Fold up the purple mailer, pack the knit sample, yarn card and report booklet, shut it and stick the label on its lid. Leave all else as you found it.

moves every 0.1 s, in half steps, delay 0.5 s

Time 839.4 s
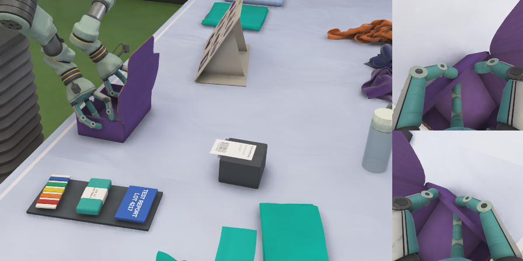C530 R433699595553574458424563513032t500453645i509499644m486508645e391604573 L449698648559581498578443473029t500540633i514500631m490491634e424622712

hold
hold
hold
hold
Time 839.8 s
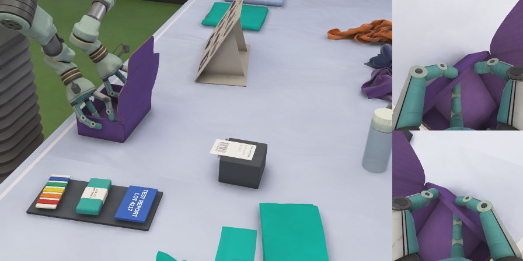C530 R433699595553574458424563513032t500453645i509499644m486508645e391604573 L449698648559581498578443473029t500540633i514500631m490490634e424622712

hold
L500530504504500510500
L500532504504504510500
L500534504504506510500
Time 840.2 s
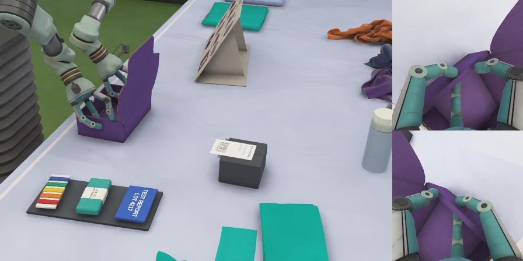C530 R433699594553574459424563513032t500453645i509499644m486508645e391604573 L449699648558581498578443473030t500540634i515500631m491490633e424622712

L500536504504506510500
L500536504504504510500
hold
hold
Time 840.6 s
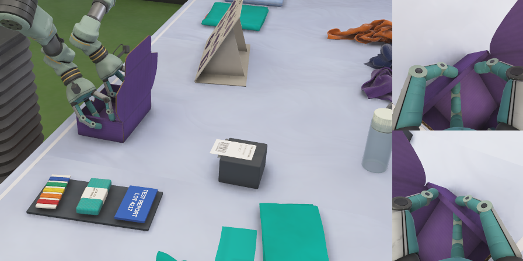C530 R433699594553574459424563513032t500453645i509499644m486508645e391604573 L449699648558581498578444472030t500540633i515500631m491490634e423622712

hold
hold
hold
L500532506
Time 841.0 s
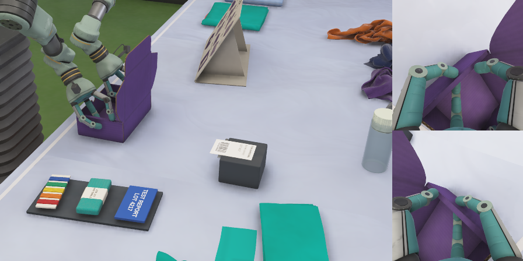C530 R433699595553574458424563513032t500453645i509499644m486508645e391604573 L449699648558581496577444470030t500540633i514501630m490490634e423623714

L502532506504498510500
L502532508
L502530510504496510500
hold
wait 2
